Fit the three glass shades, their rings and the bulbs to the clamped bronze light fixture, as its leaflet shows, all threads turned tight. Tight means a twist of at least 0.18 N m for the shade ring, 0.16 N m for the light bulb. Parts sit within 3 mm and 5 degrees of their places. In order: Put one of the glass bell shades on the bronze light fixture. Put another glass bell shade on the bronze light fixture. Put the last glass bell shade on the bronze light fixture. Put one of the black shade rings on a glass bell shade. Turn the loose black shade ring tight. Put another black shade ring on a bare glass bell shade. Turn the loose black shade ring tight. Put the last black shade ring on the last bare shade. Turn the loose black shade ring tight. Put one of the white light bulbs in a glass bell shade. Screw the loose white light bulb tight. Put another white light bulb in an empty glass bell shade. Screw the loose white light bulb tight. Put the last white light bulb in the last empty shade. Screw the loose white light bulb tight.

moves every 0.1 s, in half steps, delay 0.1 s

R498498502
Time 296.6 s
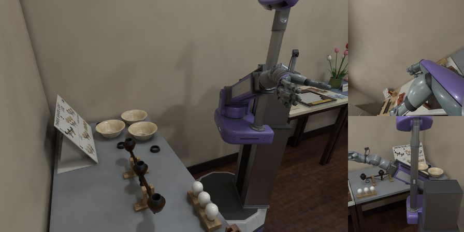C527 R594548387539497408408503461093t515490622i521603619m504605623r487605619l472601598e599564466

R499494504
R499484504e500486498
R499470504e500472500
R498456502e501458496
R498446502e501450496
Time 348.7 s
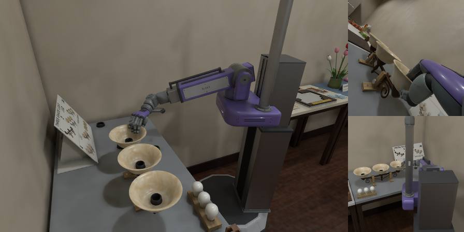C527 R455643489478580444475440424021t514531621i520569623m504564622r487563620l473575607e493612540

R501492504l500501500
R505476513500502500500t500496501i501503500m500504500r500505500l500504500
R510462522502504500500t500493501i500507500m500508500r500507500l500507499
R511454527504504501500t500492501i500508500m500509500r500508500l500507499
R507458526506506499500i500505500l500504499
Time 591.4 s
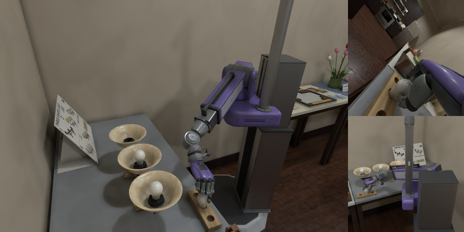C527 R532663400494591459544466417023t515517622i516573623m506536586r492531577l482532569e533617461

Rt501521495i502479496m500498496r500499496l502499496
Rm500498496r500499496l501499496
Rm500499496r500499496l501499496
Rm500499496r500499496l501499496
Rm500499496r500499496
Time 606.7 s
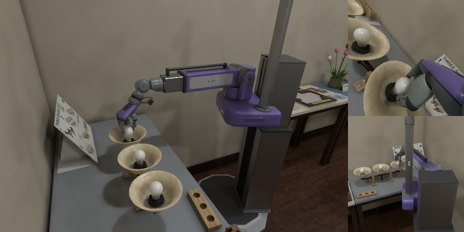C527 R445633474501600500419501441020t514519622i515574623m507533579r492530571l483531562e486582505

R502496502502612502500i503477496m500499496r500499496l500500496
R504496503502612502500m500499496r500499496
R502496502502610502500m500499496r500500496
R502496502502612500500
R502498502504614501500m500500497r500500497l501500499
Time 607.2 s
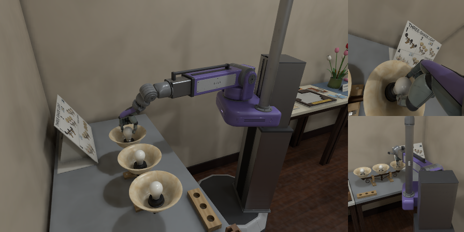C527 R445633475500600499405501532019t515518622i516575623m507532573r492529566l483531557e494582486

R502498502504614501500
R502496502502610498500
R502496502500602498500m500501498
R502496502502588498500
R502496502502556498500
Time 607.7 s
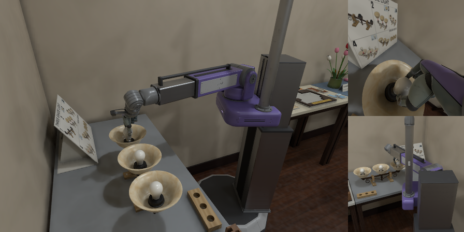C527 R445633475499600499468501595020t515518622i516574623m507532570r492529564l483531556e480582466

hold
R502496502
hold
hold
Rt504522494
hold
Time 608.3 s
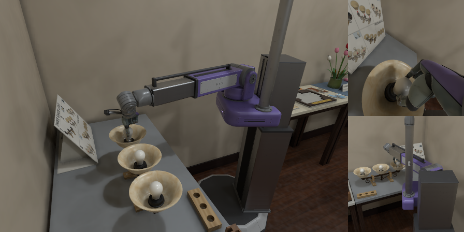C527 R445633475500600500485500599020t515518622i516574623m507533570r492529564l483531556e474582463

hold
R502494502
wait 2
Rt503516496i501483497
R500496502500496500500t501506499i500494499
R500496502500486500500t500499500i500501500r499500500
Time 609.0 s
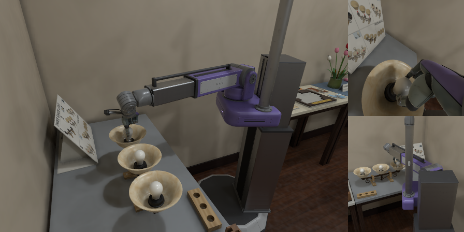C527 R445633475500600500484500599020t515518622i516574623m507533570r492529564l483531556e474582463

R502494502500472500500r500499500
R502496502500446500500i501501500r501500500
R502498502500422500500t499500500r500500499
R504498503500402502500t499498500i500503500
R504498503498392502500t500496500i500505500m500500505r499500503l500499503
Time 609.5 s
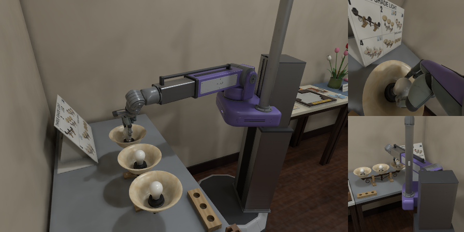C527 R444633475501600500445500583024t515515622i516577623m507533570r493528565l484531556e482582467

R504498503498388502500t500496500m500501511r499501506l499500508
R502498500498388502500t500499500i499503500m500501511l499500507
R502498500498388502500m500503510r499502508l499502510
R502498502498388502500m500503507
R501498504498386502500r500502505
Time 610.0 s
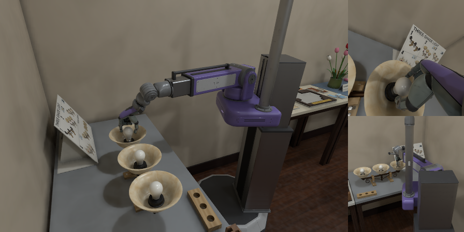C527 R445633475501600501400501502030t515513622i515582623m507534582r491530574l482531566e494582487

R502498502498388502500m499501503r500501503l500501503
R500498502498388500500
R500496502496388499500
R500496502496388499500l500500501
R502496502496386499500
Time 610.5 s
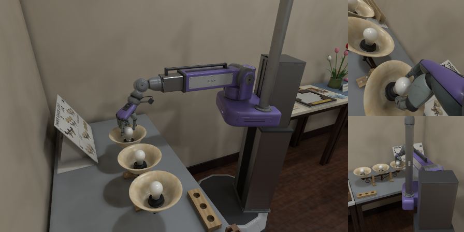C527 R445633475500600502441501419031t515513622i515582623m506536586r491531578l482532570e484582506

R502498500496396497500
R502498500496412497500
R502498502498446498500
R502498502498476498500
hold
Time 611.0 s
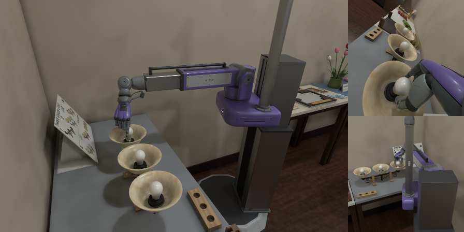C527 R445633475499600500508500400031t515513622i515582623m506536586r491531578l482532570e464582509

R502498502
hold
R502498502500502500500t500503500i500497500
R502498502500504500500t500507500i500493500
R502498502500504500500t500510500i500490500
R502498502500506500500t500509500i500490500
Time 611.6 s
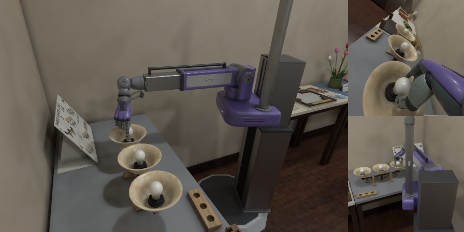C527 R445633475500600500508500400027t515515622i515579623m506536586r491531578l482532570e463582509

R502498502500510500500t500499499i500497500
R502498502500520500500t501507498i501489499m501499497r500499497l501500498
R502498502500540500500t502516495i502481497m501498496r500499496l502499496
R502498502500566500500t502519495i502479496m501498496r500499496
R501498504500590502500t502522495i502477496m500498496r500499496l502500496
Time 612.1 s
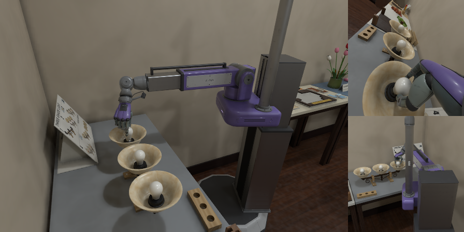C527 R445633474501600500492500400022t515518622i515575623m507535584r491531576l482532568e467582509

R501498504500604502500m500498496r500499496l501500496
R503496505502610502500t503522495m500499496r500499496
R502498502502610502500m500499496r500499496l501499496
R502498502500612502500m500499496r500499496l501500496
R502498502500612502500m500499496r500499496
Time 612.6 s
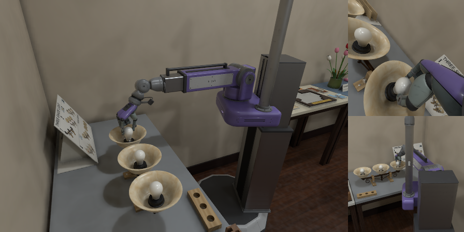C527 R445633475501600500419501441020t515519622i515575623m507533578r492529571l483531562e488582503

R502498502502610502500m500499496r500499496l500500497
R501498504504612503500t502521495m500500496r500500496
R501498504502614500500
R502498502502614500500
R502498502502614500500m500501498r500500497
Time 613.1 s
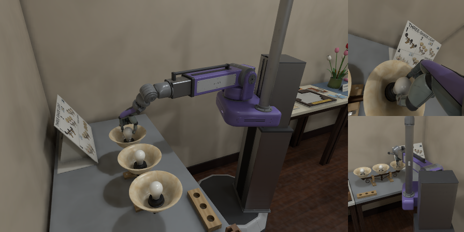C527 R445633475501600499405501532020t516518622i515575623m507532572r492528566l483531557e493582483

R502498502504610501500
R501498504502608498500
R501498504502600498500
R502496502502574498500
R502496502502538498500
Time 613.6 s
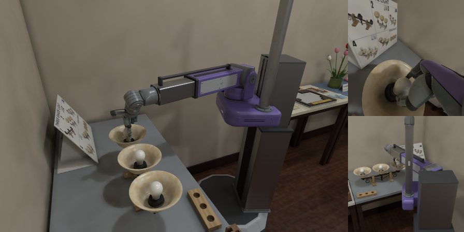C527 R445633475499600499469501595021t515518622i515574623m507533570r492528565l483531557e478582465

hold
hold
hold
R502498502500498500500t501511498i502489499r500500499
R502498502500494500500t499500500i500501500r500500501
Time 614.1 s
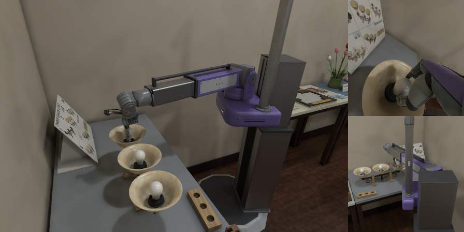C527 R445633475500600500485500599021t515518622i515574623m507533570r492528565l483531557e474582463

R502496502500486500500t500499500r499500500
R502496502500474500500r500500499
R502498502500446500500t500500499i500501500r500500499
R502498502500420500500t500499500
R502498502500400500500t500496500i500505500m500500501r500501500
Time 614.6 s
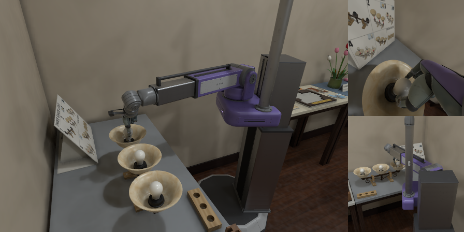C527 R445633475501600500459500591024t515515622i515577623m507533570r492528565l483531557e478582465

R502498502500392502500t500495500i500506500m500501508r500501505l500499505
R502498502498390502500t500497500i500504500m500501511r500501506l499500508
R502498500498388502500t500501500m499502511r499500506l499500506
R502496500498386502500m499501506r499500505l499502508
R502498502498386502500m500501504r499501503
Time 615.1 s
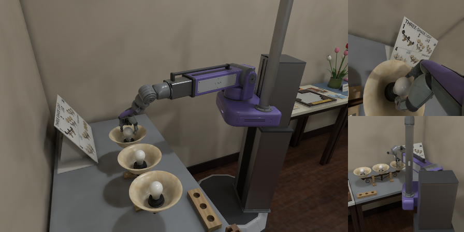C527 R445633475501600501402501521031t515512622i515582623m507534582r492529572l482530564e493582483

R502496502498388502500m500501503r500501503l500502505
R502498502496388501500m500501503r500501502
R500496502496388501500m500501502r500501502
R500496502496388499500m500501502l500500502
R500496502496386499500r500501501
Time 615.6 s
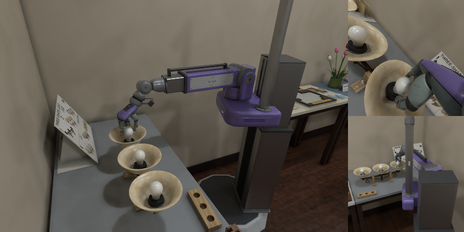C527 R445633475500600501427501431030t515513622i515582623m507535586r491530577l482532569e488582503

R500498502496390499500
R502498502496396499500
R502496500498410498500
R502496502498444498500
R500496502498476498500
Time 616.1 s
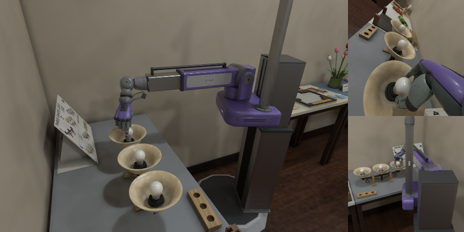C527 R445633475499600501504501400030t515513622i515582623m506536587r491531578l481532570e467582509

hold
R502498502
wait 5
R502500500500502500500t500503500
R502500500500504500500t500506500i500496500
R502498502500506500500t500509500i500492500
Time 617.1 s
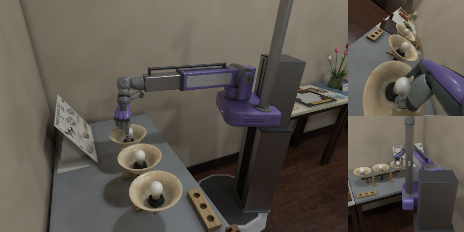C527 R445633475500600500508500400030t515514622i515582623m506536587r491531578l481532570e463583509

R502496502500508500500t500509500i500491500
R504496503500514500500t500496500i500492500
R504498503500526500500t500500499i500499500r500500499l501500500
R502498502500554500500t502510497i501492499m500499497r500499496l501500497
R499498504500580502500t502519496i502483498m500498496l502499496
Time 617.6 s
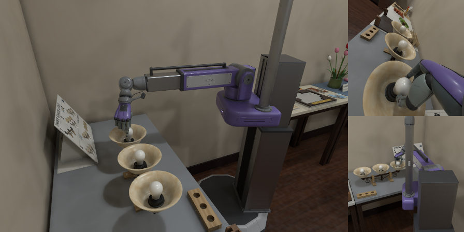C527 R445633474501600500497500400025t515516622i515576623m506536587r491531578l482532570e466583509

R501498504500598502500t502519495i502481497m500498496r500499496
R502498502500608502500t502523494i502476495m500498496r500499496l502500496
R502498502502610502500m500498496r500499496l502500496
R502496502502610502500m500499496r500499496
R501496504502610502500i503478496m500499496r500499496l501499496
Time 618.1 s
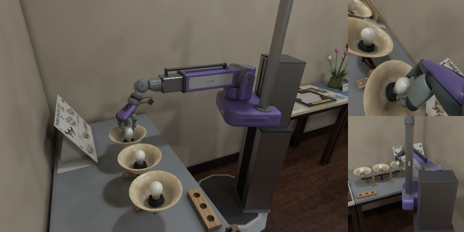C527 R445634475501600500425501434020t515519622i515575623m507533581r492530573l483531564e486583505

R501496504500612502500m500499496r500499496l500499496
R502496502502612502500m500499496r500499496
R502496502502610502500m500499496r500499496l500500498
R502496502504612503500m500500496r500500496l500501498
R501496504502612500500
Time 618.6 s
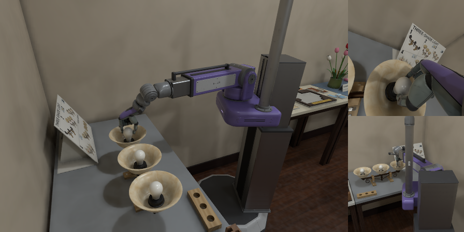C527 R445634475501600499403501523019t515519622i516575623m507532575r492528568l483530559e494583486

R502496502502614500500
R502496502502612498500i501477496m500501498r500500497
R502496502502604498500
R501496504502588498500
R501496504502554498500
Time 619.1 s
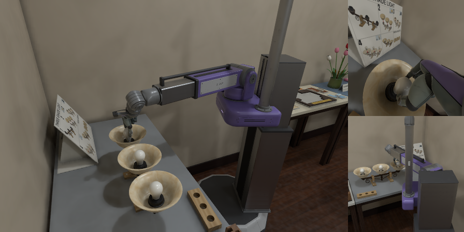C527 R445634475499600499462501592020t515519622i515575623m507532571r492528565l483531557e480583466

R502496502502522498500
hold
hold
hold
hold
hold
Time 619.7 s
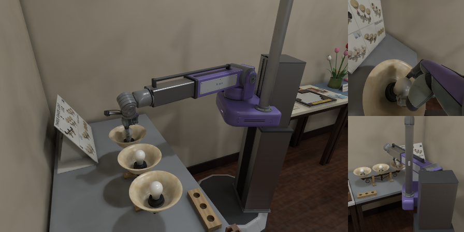C527 R445634475500600500485500599020t515518622i515574623m507533571r492528564l483531557e474583463

R503494505
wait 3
R502494502500498500500t501512498i502489499r500500499
R502494502500494500500t500501500i500501500r500500501
R502494502500486500500t500499500r499500500
R502496502500474500500r500500499
R502498502500448500500t499500500i500501500r500500499
R502498502500422500500t500499500
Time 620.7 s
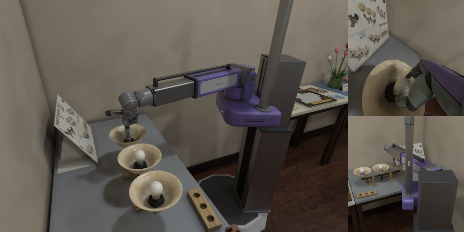C527 R445634475500600500475500597023t516516622i515576623m507533571r492528565l483531557e476583464

R502498502500402500500t500496500i500505500m500500501r500500501
R502498502500390502500t499495500i500506500m500502505r500501506l500500502
R502498502498386502500t499497500m500502510l500500509
R502498500498388502500t499500500i500502500m500500509l499501510
R502498500498386502500t500502500m500502509r499502507l499501509
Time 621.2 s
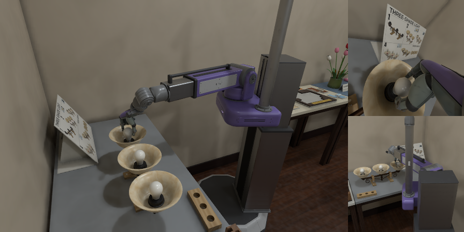C527 R445634475501600501413501548032t515511622i515582623m507534575r492529569l483531560e491583478

R502498500498388502500i500499500m499502507r499501503l500500505
R502496502496386501500r499501503l500501504
R502496502496388501500r500501503
R500496502496388501500m500501502l500501502
R500498502498388500500
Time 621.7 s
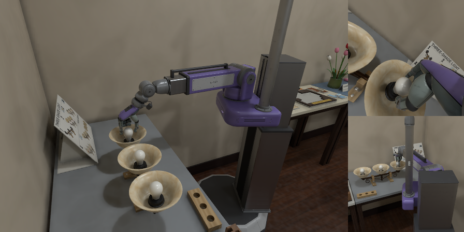C527 R445634475501600501411501455031t515513622i515582623m506536586r491531576l482532569e491583500

R500498502496386499500l501500501
R502496502496388499500
R502496502496396497500
R502496500498412498500
R500498502498444498500
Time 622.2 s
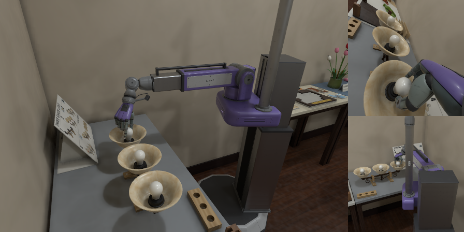C527 R445634475499600501484501401031t515513622i515582623m506536587r492531578l482532570e470583509

hold
hold
hold
hold
hold
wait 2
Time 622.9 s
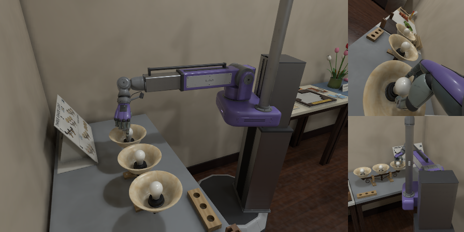C527 R445634475500600500508500400031t515513622i515582623m506536587r492531578l482532570e463583509

R502498500500502500500t500503500i500497500
R502498500500504500500t500507500i500494500
R502498502500506500500t500510500i500491500
R502498502500508500500t500505500i500490500
R502498502500514500500t500502499i500497500m500500499r500500499
R502498502500526500500t501510497i501489499m500498496r500499496l501500497
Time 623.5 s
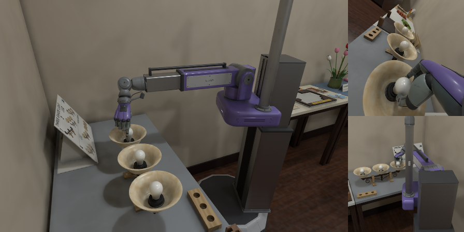C527 R445634474500600500504500400024t514517623i515576623m506536587r492531578l482532570e464583509

R502498502500552502500t502520495i502481497l501499496
R502498502500578502500t503519495m500498496r500499496l502499496
R502498502500600502500t503524494i502477496m500498496r500499496l502499496
R501498504500608500500m500498496r500499496l502500496
R502498502500612502500m500499496r500499496l501499496
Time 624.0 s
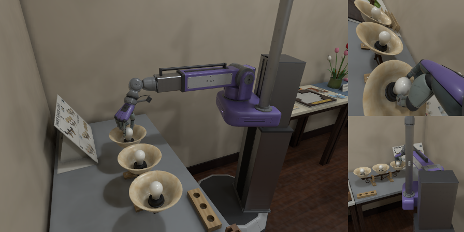C527 R445634474501600500447501415021t514518622i515574623m506534581r492530573l483531565e477583508

R502498502500610502500m501499496r500499496l501499496
R502498502502612502500m501499496r500499496l500499496
R502498502502610502500m500499496r500499496
R502498502502612502500m500499496r500499496l500501498
R502498502502614502500m500499496r500500496
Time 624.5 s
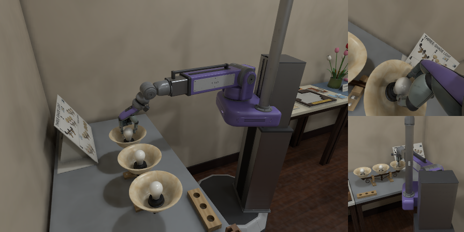C527 R445634475501600499400501494020t514519622i514575623m507532575r492528568l484530559e493583494

R502498502504612501500
R502498502504612501500m500500497r500500497l500501499
R502498502502612500500
R502498502502612498500
R502498502502604498500
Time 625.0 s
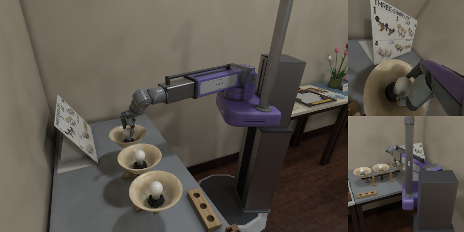C527 R445634475499600499438500579020t514519622i514575623m507532571r492528565l483531556e488583472

R500498502502588498500
R502496502502556498500
R502496502500524498500
hold
hold
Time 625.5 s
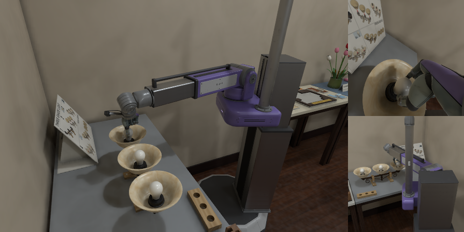C527 R445634475499600500485500599020t514518622i514575623m507532571r492528564l483531556e474583463

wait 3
R501496504
hold
hold
R502496502500498500500t502518496i502483497
R502496502500494500500t501506499i501494500
R502496502500486500500t500499500i500501500r500500501
R502496502500474500500r500501500
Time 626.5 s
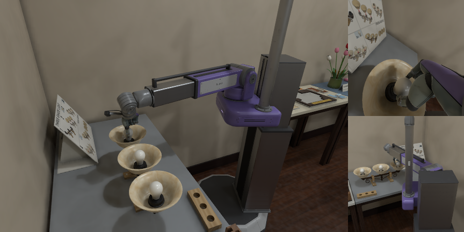C527 R445634475500600500482500598021t515517622i514575623m507532571r492528564l483531556e474583463

R500498502500446500500t499500500r500500499
R500498502500420500500t499500500i500501500r500500499
R502498502500400500500t499498500i500503500
R504498503500392502500t500495500i500507500m500500503r500500503l500500502
R504498501498388502500t500495499m500501506l500500508
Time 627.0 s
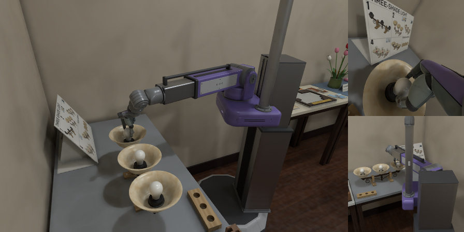C527 R444634475501600501430500571025t514514622i514578623m507532571r493528565l483531556e485583470

R502498500498388502500t501498500i501503500m499503512r499502509l500499508
R502496500498388502500t501501500l499500506
R502498502498388502500t500502500r499501504l500500506
R502498502498388502500t500502500i500499500m500501503r500501503
R500498502496388501500m500501503r500501503l500500504
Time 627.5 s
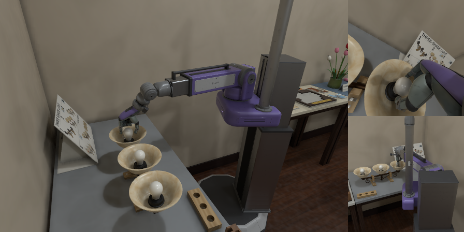C527 R445634475501600502402501482031t515512622i515583623m506535583r492530574l482531566e494583492

R500496502496388499500m500501503r500501503
R500496502496388499500m500501503l500501502
R502496502496388499500m500501502
R502498502496390499500l500501501
R502498500496396499500l500501502
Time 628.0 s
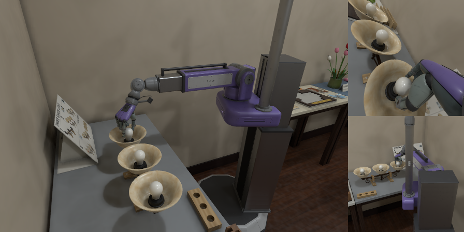C527 R445634475500600501458501409030t515513622i515582623m506536586r492531578l482531569e480583508

R500498500498410498500
R502496502498444498500
R502496502498476498500
hold
hold
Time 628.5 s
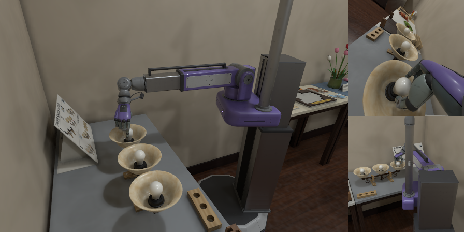C527 R445634475499600500509500400030t515513622i515582623m506536587r492531578l482532570e463583509

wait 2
R502498502500502500500t500503500i500497500
R502498502500504500500t500506500i500494500
R502498502500506500500t500510500i500491500
R502498502500508500500t500509500i500490500
R502498502500514500500t500500499i500497500
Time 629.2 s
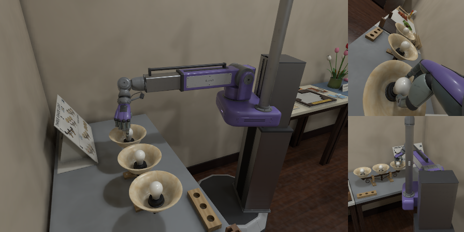C527 R445634475500600500506500400024t515517622i515577623m506536587r492531578l482532570e464583509

R502498502500526500500t501508498i501489499m500499497r500499497l501500498
R502498502500554500500t502517495i502481497m500498496r500499496l501499496
R502498502500580500500t503520495i502480497m500498496r500499496l502499496
R502498502500598502500t503523494i502477496m500498496r500499496l502499496
R501498504500606502500t503523494m500498496r500499496l502500496
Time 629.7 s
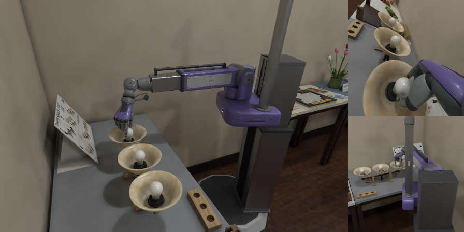C527 R445634474501600500471501404021t514518622i516575623m506535583r492530575l483531567e473583509

R502498502500610502500m500499496r500499496l501499496
R502498502502612502500m500499496r500499496l501499496
R502498502502612502500m500499496r500499496l500499496
R502498502502612502500m500499496r500499496
R502498502502612502500m500499496r500499496
